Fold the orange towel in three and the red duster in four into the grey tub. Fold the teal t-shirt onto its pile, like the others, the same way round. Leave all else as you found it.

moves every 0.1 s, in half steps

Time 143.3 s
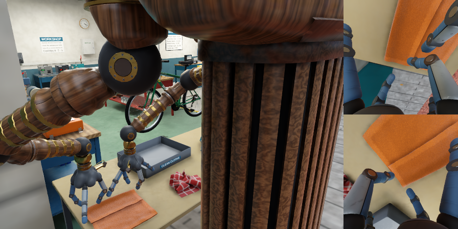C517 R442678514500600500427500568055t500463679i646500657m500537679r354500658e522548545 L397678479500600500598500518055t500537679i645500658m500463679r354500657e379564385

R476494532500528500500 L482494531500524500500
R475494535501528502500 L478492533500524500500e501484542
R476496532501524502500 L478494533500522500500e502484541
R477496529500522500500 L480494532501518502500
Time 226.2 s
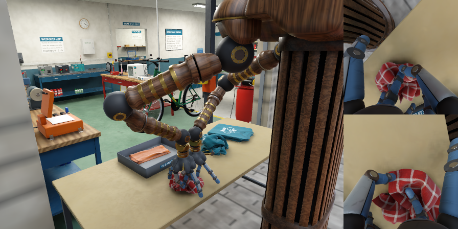C517 R528696554500600501446501416044t500469678i646500658m500532678r354500657e585566617 L510685518503600502427503432000t500505678i616500677m490496681r385500677e449557455

Rt500504499m500494498r501500501
Rt500514493i497500503m500479490r506500506
Rt500523487i493500506m500467480r507500506
Rt500519490i492500506m500473484r508500506
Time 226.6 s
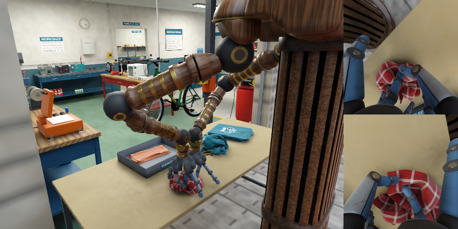C517 R528697554500600500446500416010t500483671i643500660m500513669r358500661e585566617 L510685518503600502427503432000t500505678i616500677m490496681r385500677e449557455

R503500501t500507498i492500506m500490496r508500506
R503502501t500497503i492500506m500503504r508500506
R502502499t500496504i492500505m500506506r508500505
R502502499t500498504i492500505m500507507r508500505
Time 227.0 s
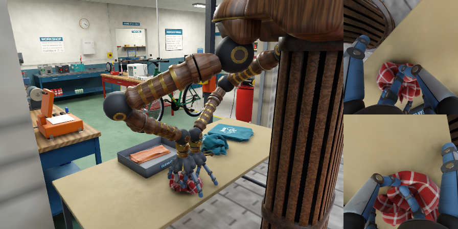C517 R528698554500600500446500416004t500486672i633500668m500509669r368500668e585567617 L510685518503600502427503432000t500505678i616500677m490496681r385500677e449557455

R502502499t500499504i492500505m500505506r508500505
Ri492500505m500503505r508500505
R504504498t500500503i494500503m500500503r506500503
Rt500499504i500500499m500501503r499500499
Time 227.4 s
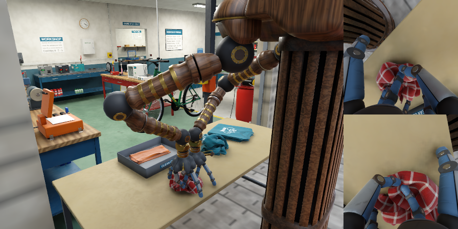C517 R528697554500600500446500416005t500488674i623500674m500512675r377500674e585567617 L510685518503600502427503432000t500505678i616500677m490496681r385500677e449557455

Rt500498504i507500496m500503503r493500496
Rt500496503i510500494r490500494
Ri510500494r490500494
Ri508500494r491500494
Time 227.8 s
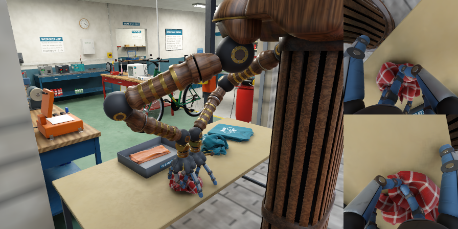C517 R528697554500600500446500416003t500490675i631500668m500512676r368500669e585566617 L510685518503600502427503432000t500505678i616500677m490496681r385500677e449557455

Ri507500495r493500495
R504506500t500495503i506500496m500504503r494500496
Ri505500497r496500497
Ri503500498r497500497
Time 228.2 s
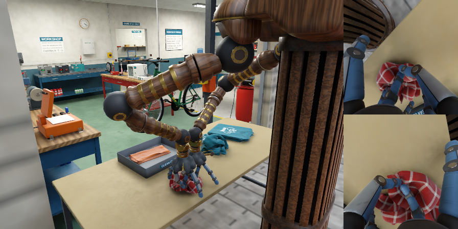C517 R528697554500600500446500416003t500489675i640500662m500512676r359500662e585566617 L510685518503600502427503432000t500505678i616500677m490496681r385500677e449557455

Ri502500498r497500497
Rt500495503i501500498m500505502
Rt500493503i505500496m500506503r493500494
R504508500t500492503i505500496m500508503r493500494
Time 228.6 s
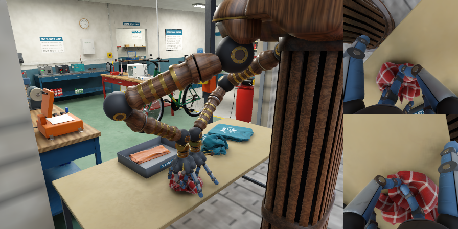C517 R528697554500600500446500416004t500489675i639500664m500512676r361500663e585566617 L510685518503600502427503432000t500505678i616500677m490496681r385500677e449557455

Rt500491503r493500494
Rt500491504i505500496m500509504r495500496
Rt500490505m500510504r497500497
Rt500490506m500510505
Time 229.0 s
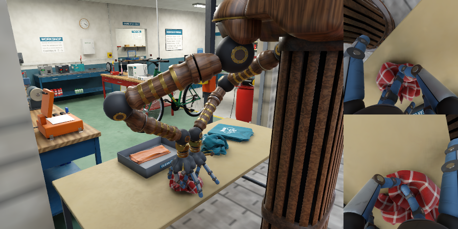C517 R528697554500600500446500416009t500486676i644500660m500514676r355500658e585566617 L510685518503600502427503432000t500505678i616500677m490496681r385500677e449557455

Rt500489506i503500497m500511505
R504508503t500488506m500511505
Rt500488506
Rt500488506m500510505
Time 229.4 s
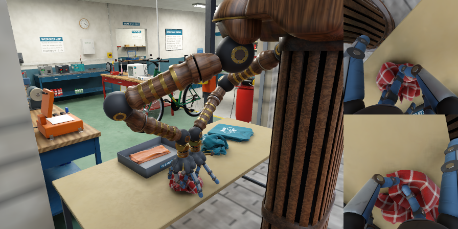C517 R528696554500600500446500416016t500483678i643500660m500519678r354500658e585566617 L510685518503600502427503432000t500505678i616500677m490496681r385500677e449557455

R505510502t500488505
Rt500487505m500509505
hold
hold
hold
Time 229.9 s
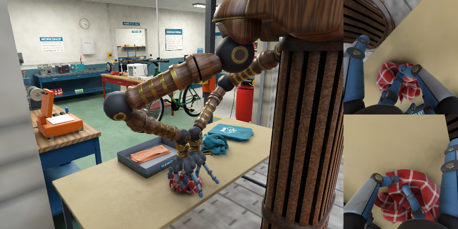C517 R528696554500600500446500416021t500479679i643500660m500520679r354500658e585566617 L510685518503600502427503432000t500505678i616500677m490496681r385500677e449557455

Rt500491504i503500498m500507504
Rt500502501m500497501
R505510502t500504500m500496500
R505508502t500505500m500495500
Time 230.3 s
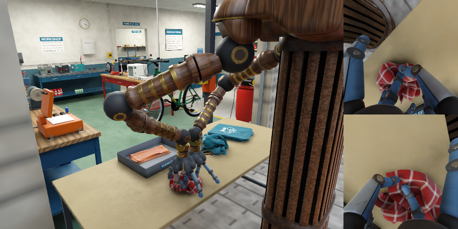C517 R528696554500600500446500416013t500483678i645500658m500515678r354500658e585566617 L510685518503600502427503432000t500505678i616500677m490496681r385500677e449557455

Rt500505500m500495500
Rt500503501
Rt500503501m500497501
Rt500503501m500497501
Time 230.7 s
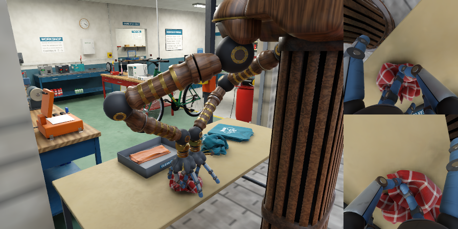C517 R528696554500600500446500416001t500489678i646500657m500510678r354500658e585566617 L510685518503600502427503432000t500505678i616500677m490496681r385500677e449557455

R504504500t500503501m500496501
R504506500t500499500m501500500
Rt500512493i496500503m500482489r504500503
Rt500524484i493500506m500467475r508500506
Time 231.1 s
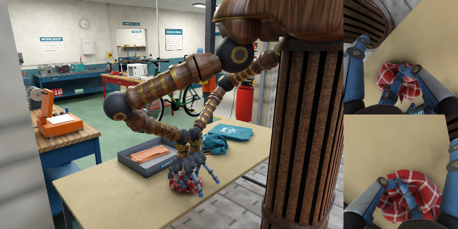C517 R528696554500600500446500416000t500490679i644500659m500508679r356500659e585566617 L510685518503600502427503432000t500505678i616500677m490496681r385500677e449557455

R504504500t500530478i492500506m500459465r508500506
Ri492500506r508500506
Rt500529479i492500506r508500506
R504506500i492500505r508500505
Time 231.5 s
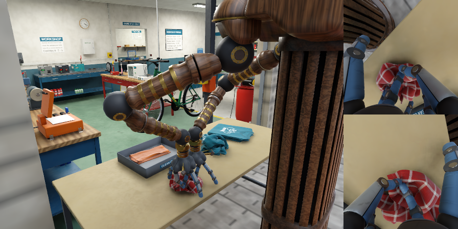C517 R528696554500600500446500416000t500491678i634500666m500508678r366500667e585566617 L510685518503600502427503432000t500505678i616500677m490496681r385500677e449557455

Ri492500505r508500505
Ri492500505r508500505
R504504500i492500505r507500504
Ri492500504r507500504
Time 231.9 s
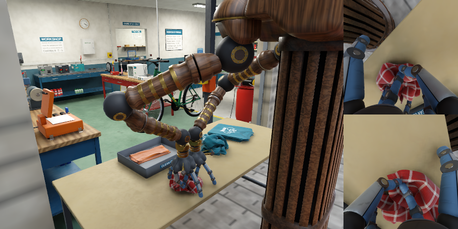C517 R528696554500600500446500416000t500491678i625500672m500508679r375500672e585566617 L510685518503600502427503432000t500505678i616500677m490496681r385500677e449557455

R504506500i492500504r507500504
Ri493500504r506500503
Ri495500503r506500503
hold
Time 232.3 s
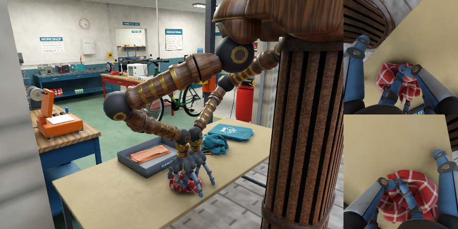C517 R528696554500600500446500416000t500491678i617500677m500508678r383500676e586566617 L510685518503600502427503432000t500505678i616500677m490496681r385500677e449557455

hold
R506496499500502500500 L503496501
R508484498500506500500 L501494502
R511472499500508500500 L502490504
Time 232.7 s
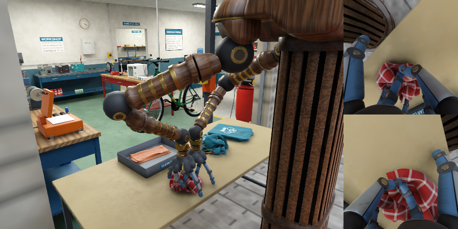C517 R529694554500600500444500417000t500491678i616500677m500508679r384500677e586566618 L510685518503600502427503432000t500505678i616500677m490496681r385500677e448556455

R512462501500508500500 L504486503
R511458499500508500500 L504484503
R512458501500510500500 L503484505
R511460504500512500500 L501482506
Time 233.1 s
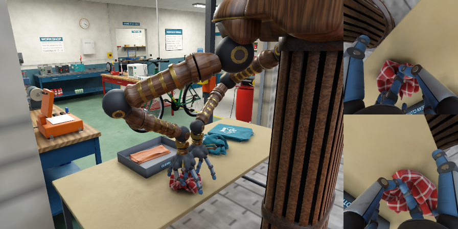C517 R531685554500600500438500422000t500491678i616500677m500508679r384500677e590563622 L510681519502600502427503432000t500505678i616500677m490496681r385500677e448555455

R510460506500512500500e507480514 L501478506
R510460506500512500500 L502476508
R510460506500514500500 L501474506
R511460508499514498500 L499472507
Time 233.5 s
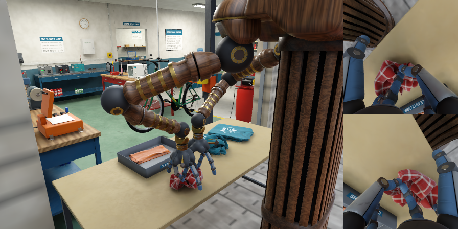C517 R533676556499600500430500428000t500491678i616500677m500508679r384500677e593559625 L509676521503600502427503432000t500505678i616500677m490496681r385500677e447551456

R512460510499514498500 L500470509
R513460509500514500500 L500468509
R513460509500514500500 L497466508
R512460510500514500500e514480515 L498464510
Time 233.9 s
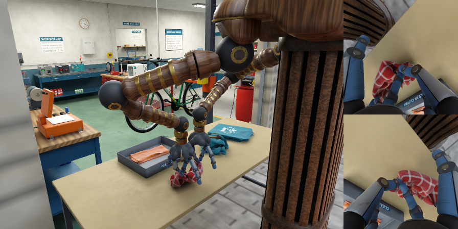C517 R535667558500600500423500437000t500491678i616500677m499508679r384500677e597555629 L509669523503600502427503432000t500505678i616500677m490496681r385500677e445547456

R512460510500514500500 L498462510
R512460512502514499500 L497462508e492468511
R512460510500514500500 L498462510
R512462510500514500500 L496462511
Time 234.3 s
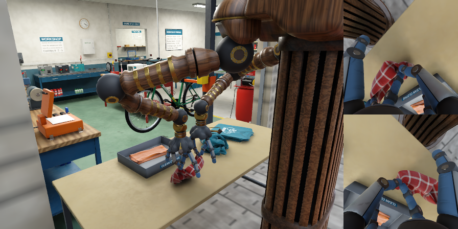C517 R537658561499600500416500445000t500491678i616500677m499508679r384500677e601551632 L507660525502600502427503432000t500505678i616500677m490496681r385500677e443541458

R512464510500516500500 L496462511
R511462508500514500500 L496462511
R509464509500514500500 L496464511
R508466507500514500500 L496464511
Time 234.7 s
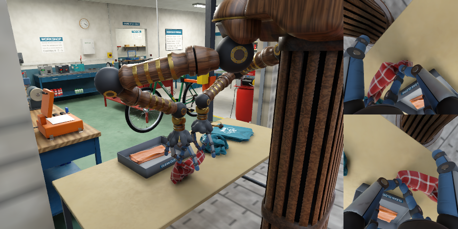C517 R539651563499600500411499455000t500491678i616500677m499508679r384500677e606548635 L506652528503600502427503432000t500505678i616500677m490496681r385500677e442535458

R506466508499512498500e507480510 L495464509
R507464510499512498500 L495464512
R505464511502512499500 L495466512500498500500
R504466509500512500500 L495464512
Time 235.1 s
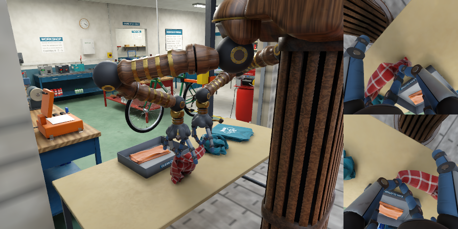C517 R540643565500600500407500464000t500491678i616500677m499508679r384500677e608545637 L504644530502600502428503431000t500505678i616500677m490496681r385500677e441529459

R503468512500512500500 L495464512498498501500e496470511
R503466514500512500500 L493462512e498468514
R502466513500512500500 L493464512e498470510
R502468513500512500500 L494464514
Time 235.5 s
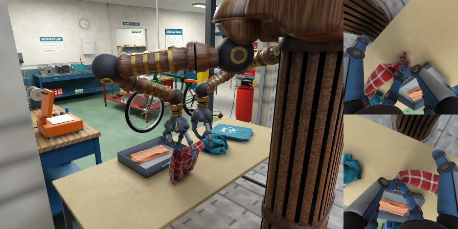C517 R540635568500600500404500473000t500491678i616500677m499508679r384500677e612541639 L502636533502600501428502431000t500505678i616500677m490496681r385500677e440523460

R500468513500512500500 L493464512501498502500
R498468514500512500500 L493462512
R498468514502512499500 L491462513498500501500
R499470516502512499500 L490462516498500501500
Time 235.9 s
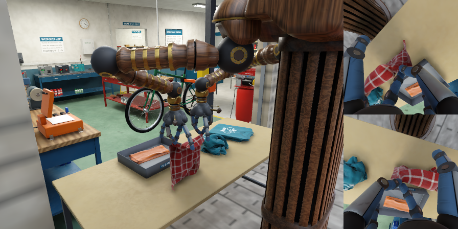C517 R539628571500600500402500482000t500491678i616500677m499508679r384500677e614538640 L500628536501600501429501430000t500505678i616500677m490496681r385500677e440517461

R497470517500512500500 L490464516
R497470517500512500500e507482505 L492462515500498500500
R495470518500512500500e507480505 L492462515
R495470516500512500500e506486504 L490462516
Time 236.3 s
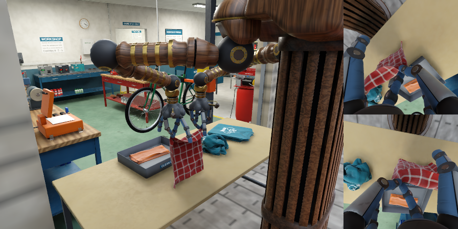C517 R538622576500600500400500492000t500491678i616500677m499508679r384500677e616535641 L498620540501600501429501429000t500505678i616500677m489496681r385500677e440511461

R493470517500512500500e507486505 L490462516499498503500
R494472519500512500500 L489462514
R494472519500512500500 L488462517e502470508
R495474516500512500500 L490464516e504476507
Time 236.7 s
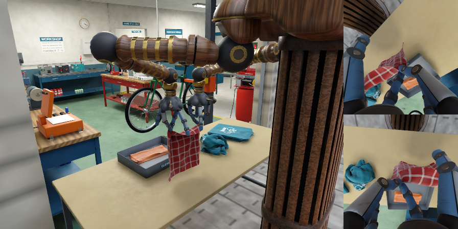C517 R536616580500600500400500501000t500491678i616500677m499508679r384500677e618531642 L495611544500600500430500428000t500505678i616500677m489496681r385500677e441505463

R495478513500510500500 L493468512500500500500e503484505
R495482509500508500500 L495476509e502490504
R496486506503506501500 L495480507
R499496503 L499492503
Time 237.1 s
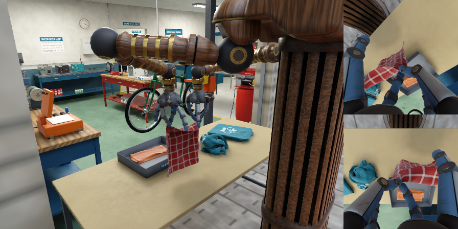C517 R535613582500600500400500507000t500491678i616500677m499508679r384500677e618530643 L493607546500600500430500428000t500505678i616500677m489496681r385500677e441501463

R500496500500500500500
hold
hold
hold
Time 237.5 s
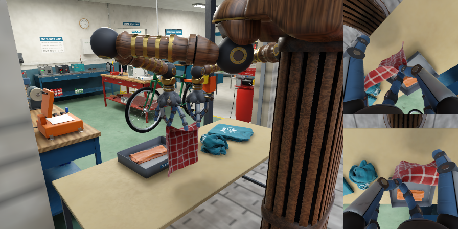C517 R534613582500600500400500507000t500491678i616500677m499508679r384500677e618530643 L493607546500600500430500428000t500505678i616500677m489496681r385500677e441501463

hold
hold
R503500496
hold
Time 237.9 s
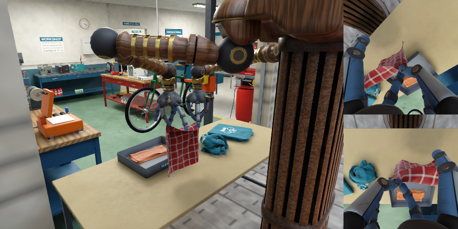C517 R535613582500600500400500507000t500491678i616500677m499508679r384500677e618530643 L493607546500600500430500428000t500505678i616500677m489496681r385500677e441501463

hold
hold
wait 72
B494501498
B481504495
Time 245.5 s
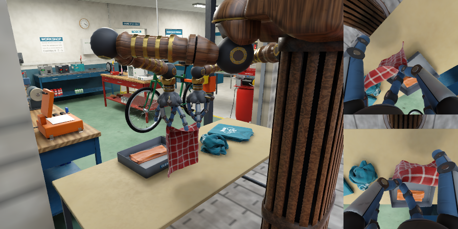C517 R535613581500600500400500507000t500491678i616500677m499509679r384500677e619530642 L494607546500600500430500429000t500505678i616500677m489496681r385500677e442501463

B466507492
B455510489
B450512487
B451512488
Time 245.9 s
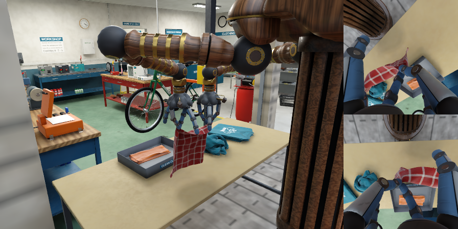C517 R551612565500600500401500510000t500491678i616500677m499509679r384500677e634530626 L508606531500600500428500431000t500505678i616500677m490496681r385500677e451501452

L496502502500498500500 B459510490
B473506493
hold
L495504512
